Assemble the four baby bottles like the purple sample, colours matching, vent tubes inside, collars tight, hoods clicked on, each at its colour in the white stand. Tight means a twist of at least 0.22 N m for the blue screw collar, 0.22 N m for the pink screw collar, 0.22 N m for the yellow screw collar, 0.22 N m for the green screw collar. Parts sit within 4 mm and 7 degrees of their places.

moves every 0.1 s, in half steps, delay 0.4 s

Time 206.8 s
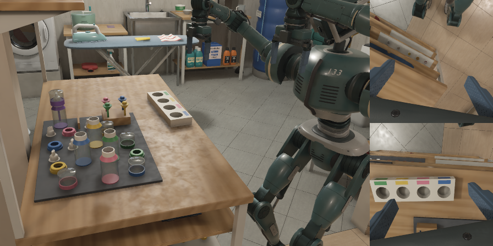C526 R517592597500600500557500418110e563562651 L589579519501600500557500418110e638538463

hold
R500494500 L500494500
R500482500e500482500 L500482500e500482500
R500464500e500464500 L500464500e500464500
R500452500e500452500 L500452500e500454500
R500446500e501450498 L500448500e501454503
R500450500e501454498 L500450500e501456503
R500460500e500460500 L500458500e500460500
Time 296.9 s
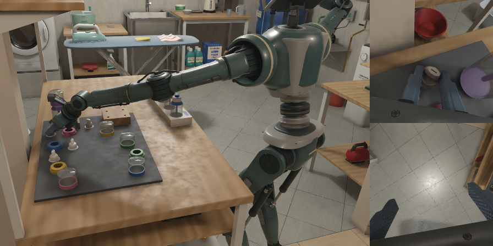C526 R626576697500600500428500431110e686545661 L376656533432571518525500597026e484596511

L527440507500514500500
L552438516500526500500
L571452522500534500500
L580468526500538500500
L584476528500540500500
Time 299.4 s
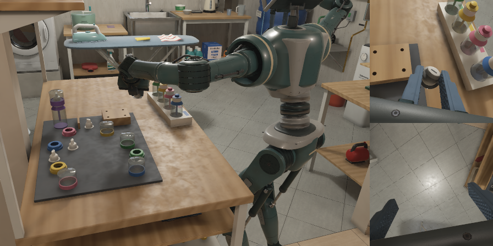C526 R626576697500600500428500431110e686545661 L460622558504571570600500494026e510571466

L576480516501536498500
L556486511500528500500
L536490507500518500500
L520494504500508500500
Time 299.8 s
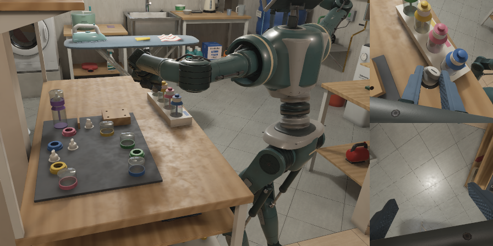C526 R626576697500600500428500431110e686545661 L481617563527571565592501462026e510571466

L510498502500504500500
hold
hold
L509504515
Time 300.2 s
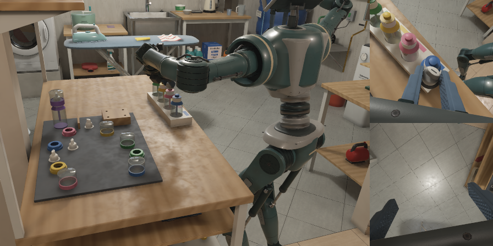C526 R626576697500600500428500431110e686545661 L491614565537571560585500447026e509571467

L520508530
L527514538498500499500
L526520535
L519528528
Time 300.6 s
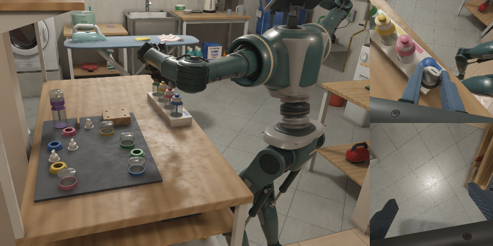C526 R626576697500600500428500431110e686545661 L492613566538571559584500445026e508571468

L511534516
L506534507
L502534501
L500532500
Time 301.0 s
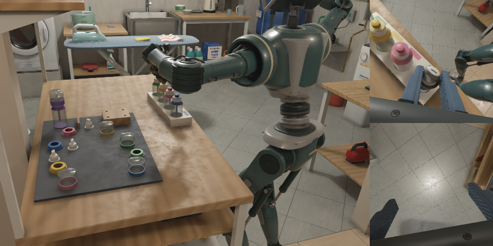C526 R626576697500600500428500431110e686545661 L497616573539571559584499445026e505573471

L500530500
L500518500
hold
hold
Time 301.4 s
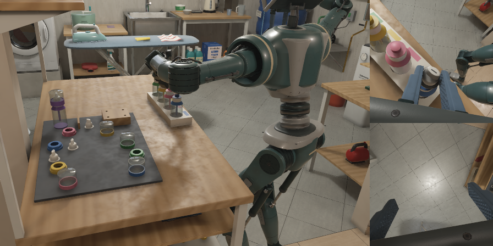C526 R626576697500600500428500431110e686545661 L498623575539571559584500445026e503574472

hold
L500500500500500500515
hold
hold
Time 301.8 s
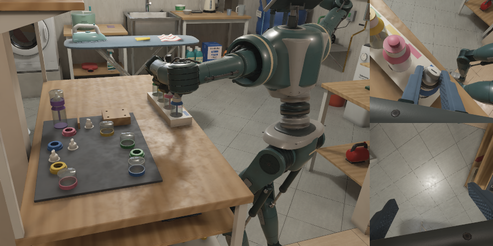C526 R626576697500600500428500431110e686545661 L498627575539571559584500445026e503574472

hold
L500488500
L500466500
L492446494500496500500
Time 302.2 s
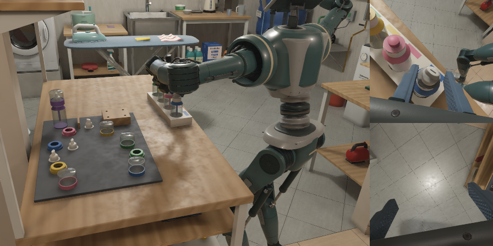C526 R626576697500600500428500431110e686545661 L498627575539571559584500445041e503574472

L476434485497488501500e513498484
L457450475494480504500e521496481
L439486465491472505500
L431516459489466504500
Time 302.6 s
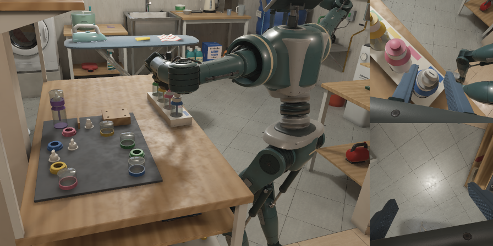C526 R626576697500600500428500431110e686545661 L498621574538571559584500446041e504574471

L427524457489464504500
L426524455488464503500
L427526453488464503500
L427526453488464503500
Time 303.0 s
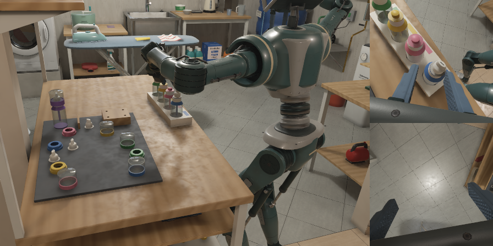C526 R626576697500600500428500431110e686545661 L488616568527575561592499460041e507573468

L427524453488464502500
L428524456487464501500
L429524454487464501500
L429524454487464499500e495508502
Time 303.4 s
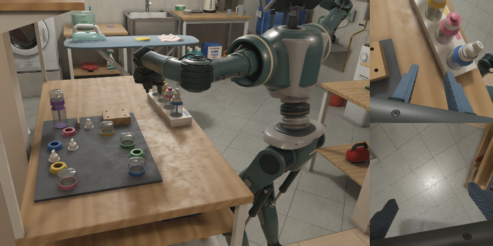C526 R626576697500600500428500431110e686545661 L473621559509580559599499486041e512570465

L429524452487464499500e491506507
L429524454488464497500e488508508
L429526452488464497500
L431522453488466497500
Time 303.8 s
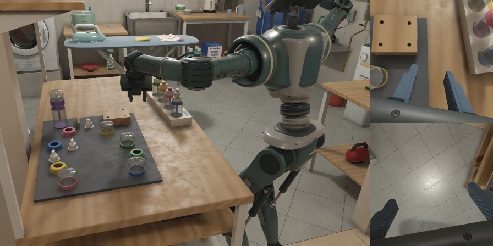C526 R626576697500600500428500431110e686545661 L458626548494586551599499512041e512569465

L434524452488466497500
L431524453489464495500
L431524453490464493500
L432524451490464493500
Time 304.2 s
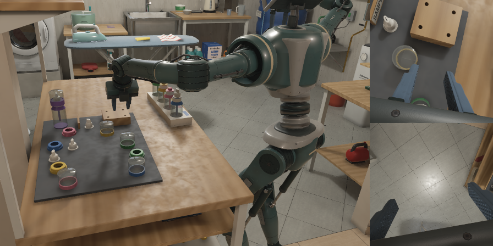C526 R626576697500600500428500431110e686545661 L443632538484590541593499537041e509570467

L432524451490464493500
L433522453490464493500
L433522453491464492500
L434522452491466492500
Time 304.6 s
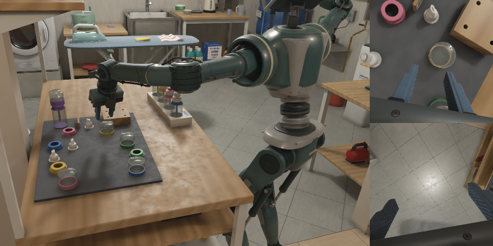C526 R626576697500600500428500431110e686545661 L429637528480594529580499560041e504573471

L437522455492468492500
L449518462494472493500
L465512476495480496500
L480506487496490498500
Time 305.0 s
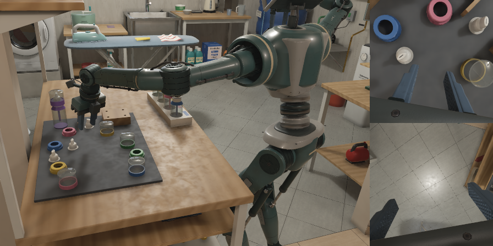C526 R626576697500600500428500431110e686545661 L415642517479596517561499579041e497579479

L490504493498496499500
L497502497500498500500
L498500499
hold
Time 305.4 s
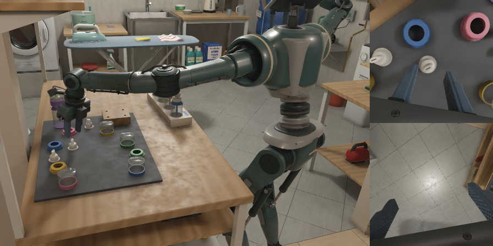C526 R626576697500600500428500431110e686545661 L405645510482598510547500588041e490584491

hold
hold
L502514501
L504530502
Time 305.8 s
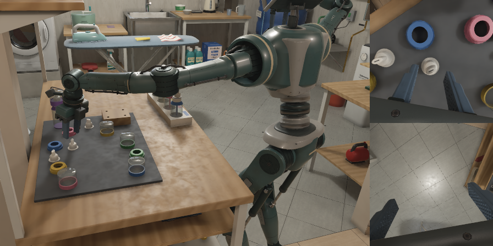C526 R626576697500600500428500431110e686545661 L404645509482598509546500589041e489585493

L504544502
L502546501
L500540500
L499530502501500503500
L499516502
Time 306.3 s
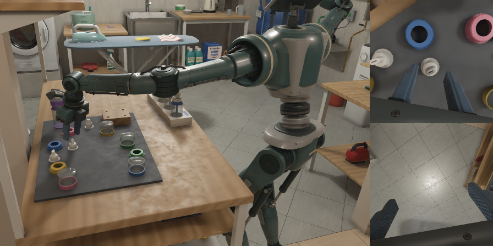C526 R626576697500600500428500431110e686545661 L405648509482598509546500589041e489586493

L501504498500500500500
hold
hold
L499500502500500500476
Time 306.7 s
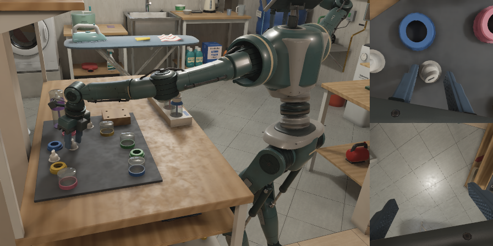C526 R626576697500600500428500431110e686545661 L405657510481598509546500589041e489589494

hold
L500500500
hold
hold
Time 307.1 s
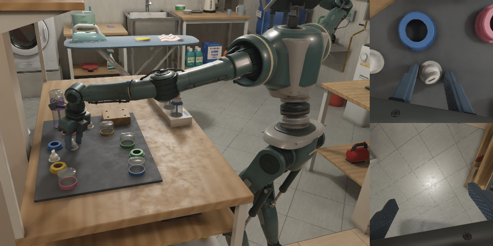C526 R626576697500600500428500431110e686545661 L405657509481598509546500589041e489589494

hold
L500496500
L500478500
L503458503
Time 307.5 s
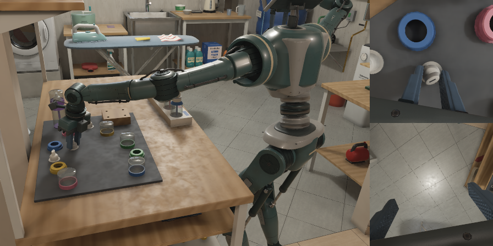C526 R626576697500600500428500431110e686545661 L405658510481598509546500589026e489589494

L523444518
L542438538
L562448553
L572464564
L579474569
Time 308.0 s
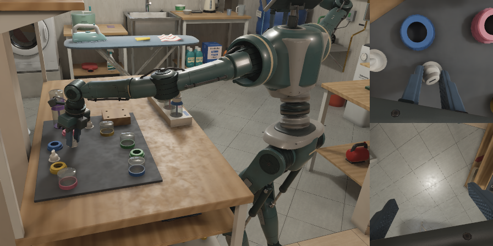C526 R626576697500600500428500431110e686545661 L406652510481598509545500589026e490586490

L578476571
L580474572
L580474572
L578474571
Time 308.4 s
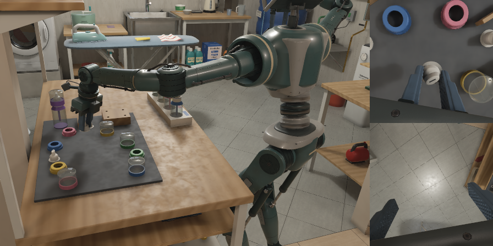C526 R626576697500600500428500431110e686545661 L417642520481598509545501589026e495581482

L577474573
L578474571
L578474571
L578474571
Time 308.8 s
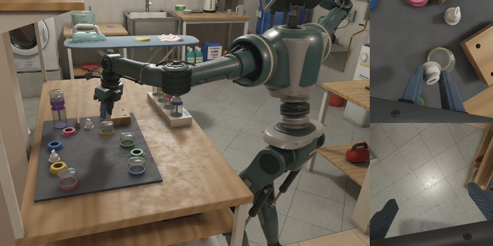C526 R626576697500600500428500431110e686545661 L435636537481598509545500589026e498578478

L576474570
L576474570e473510538
L576472570
L578472571
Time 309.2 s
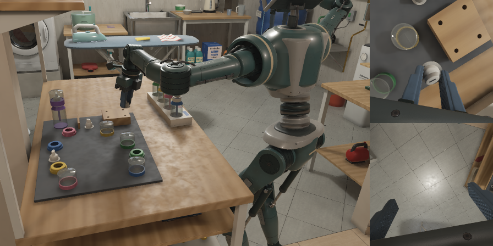C526 R626576697500600500428500431110e686545661 L449631551481598510545500589026e497578479

L578474571
L576474570
L576474570
L574476567
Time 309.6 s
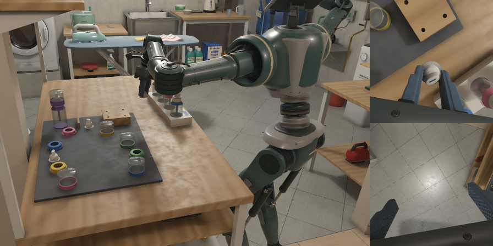C526 R626576697500600500428500431110e686545661 L465625566481598510545500589026e491581487

L569476563e480496587
L552482546e486484562
L533488530e492478538
L516496513
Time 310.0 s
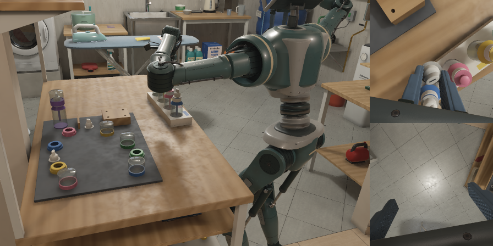C526 R626576697500600500428500431110e686545661 L481619581481598510545500589026e484584503

L507498505
hold
hold
hold
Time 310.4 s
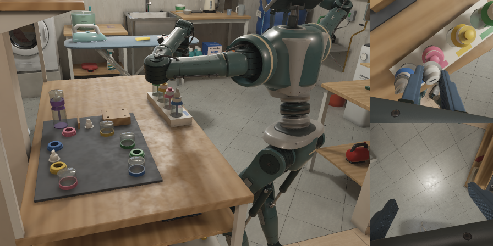C526 R626576698500600500428500431110e686545661 L492615591481598509545500589026e481582517

L489510506
L480520511
L481532509
L489540506
L495540502500500500500
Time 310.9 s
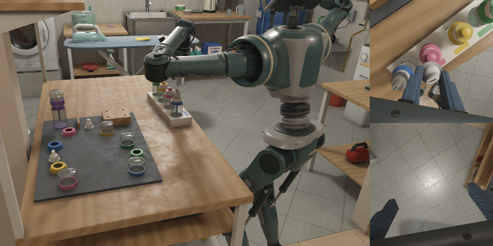C526 R626576697500600500428500431110e686545661 L493615592481598510546500589026e481581518

L497536501
L500532500
L500528500
L500516500
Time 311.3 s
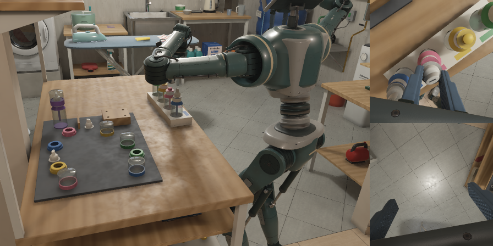C526 R626576697500600500428500431110e686545661 L490622594481598509546500589026e481585517

L500506500
hold
hold
L500500500500500500515
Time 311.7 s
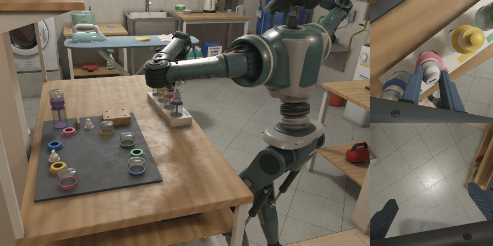C526 R626576697500600500428500431110e686545661 L490628594482598509546500589026e481587516

hold
hold
hold
L500488500
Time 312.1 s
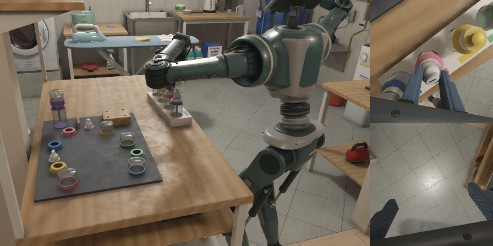C526 R626576697500600500428500431110e686545661 L490629594481598510546500589026e481587516

L500468500
L498440499
L497416497
L483422479500494500500
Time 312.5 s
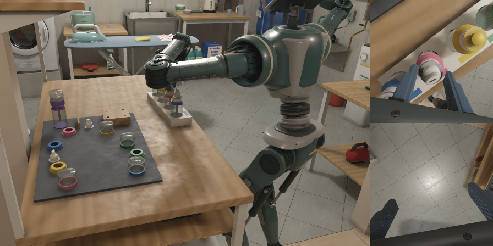C526 R626576697500600500428500431110e686545661 L490628594482598509546500589041e481587516

L455460452501488503500
L433498429500484504500
L425518422500482504500
L426526420502480505500
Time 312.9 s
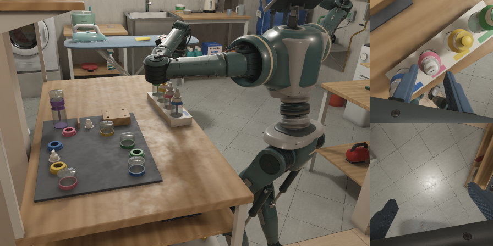C526 R626576698500600500428500431110e686545661 L488613592481598510544500590041e481581517

L427528422502482505500
L425526422502482505500
L425526422500482504500
L426526420500480504500
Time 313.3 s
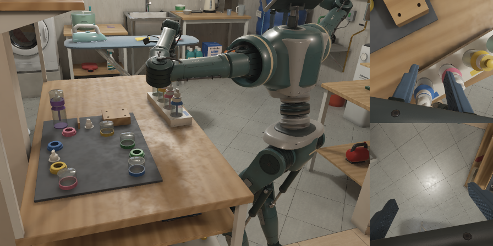C526 R626576697500600500428500431110e686545661 L474615576477597508532500595041e485581499

L428526421502480505500
L425526422502482505500
L425528422499482506500
L426528420499482506500
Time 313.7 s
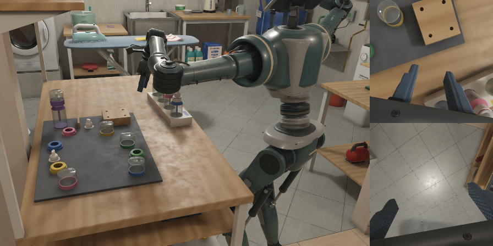C526 R626576697500600500428500431110e686545661 L460620562474596505521500598041e491580488

L427526422499482506500
L425524422500482504500
L426526420500480504500
L426528420499480506500
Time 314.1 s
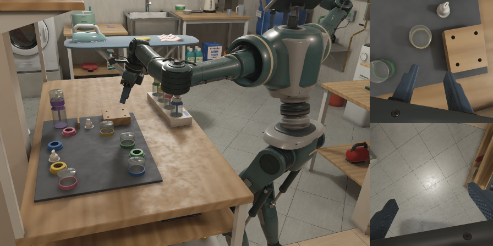C526 R626576697500600500428500431110e686545661 L444626545469595502508500600041e498577478

L428526421499482506500
L427526422499482506500
L425526422499482506500
L425528422499482506500
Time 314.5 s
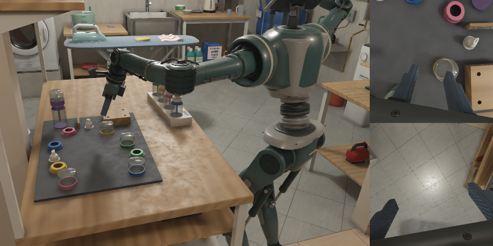C526 R626576697500600500428500431110e686545661 L429632527466594498494500600041e500576475

L427526422499482506500
L428526425499482506500
L429526428499482506500e469518541
L443522440498484504500
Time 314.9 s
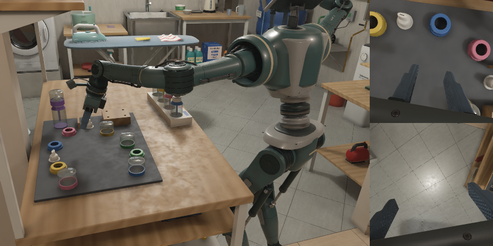C526 R626576697500600500428500431110e686545661 L413638510463593492481500598041e499577476

L458512460498490504500
L476508479499494502500
L489504491
hold
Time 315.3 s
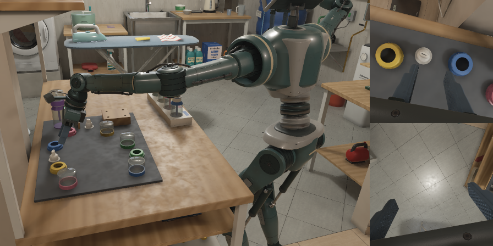C526 R626576697500600500428500431110e686545661 L399643493461591487468500595041e494581483

L497500501
hold
hold
hold
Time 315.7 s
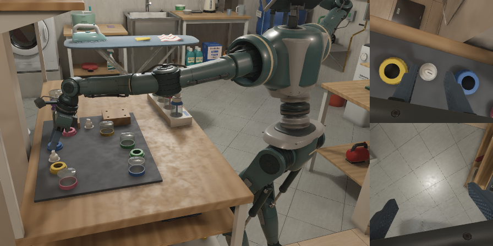C526 R626576697500600500428500431110e686545661 L395645489461591485464500593041e490583489

hold
hold
L502500501
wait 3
L501516498
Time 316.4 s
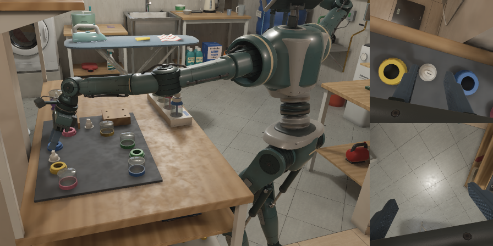C526 R626576697500600500428500431110e686545661 L394645489461591485464500593041e490584490

L500532496
L499544497
L500546500
L500540500499500502500
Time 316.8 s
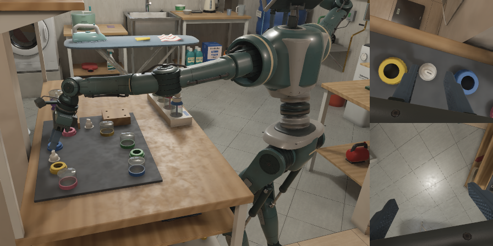C526 R626576697500600500428500431110e686545661 L395645489461591485464500593041e490583489

L500530500
L500516500
hold
L500500500
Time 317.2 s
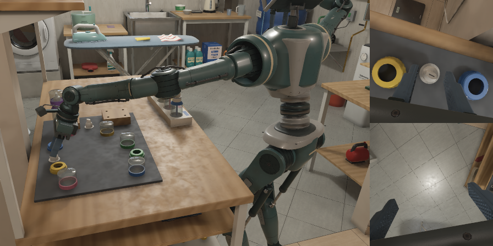C526 R626576697500600500428500431110e686545661 L395653488461591485464500593041e490586491

hold
L500500500500500500476
hold
hold
hold
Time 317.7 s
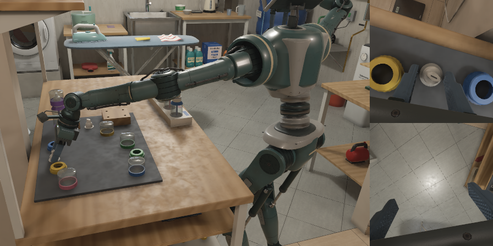C526 R626576697500600500428500431110e686545661 L395657488460590485464500593041e489588492

L500496500
L500478500
L505456504
L522442525500504500500
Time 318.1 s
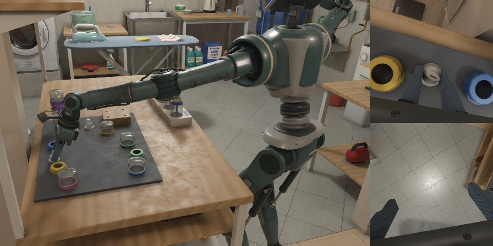C526 R626576697500600500428500431110e686545661 L395657488460590485464500593026e489588492

L541440551500508500500
L558454573500510500500
L566468583501512498500
L570478589501514498500
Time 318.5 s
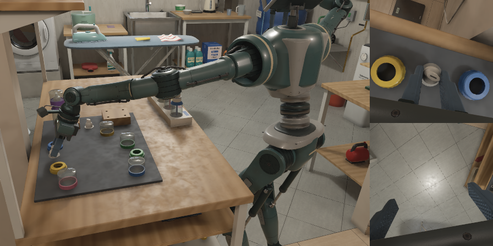C526 R626576697500600500428500431110e686545661 L395651489460590485464500593026e490586490

L570480589501514498500
L572480590501514498500
L572478590501514498500
L570478589500512500500
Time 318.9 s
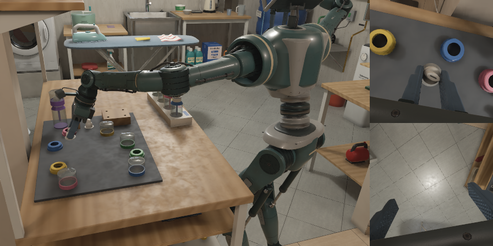C526 R626576697500600500428500431110e686545661 L409641507459590488473500596026e497579478

L569478591500512500500
L569480591501514498500
L570480589501514498500
L570478589501514498500
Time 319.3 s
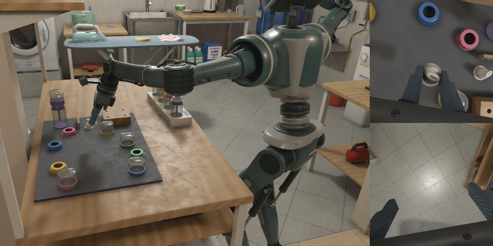C526 R626576697500600500428500431110e686545661 L422637524458590492482500598026e499577476

L568478589500512500500
L568478589498512499500
L570478589498514499500e468512549
L570478589500514500500e468510558
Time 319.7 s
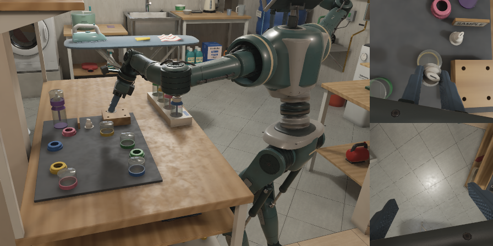C526 R626576697500600500428500431110e686545661 L436632543457590496491500600026e497578478

L568478589500514500500e468510564
L569480587501512498500e468510573
L570478589501512498500
L568476589500514500500
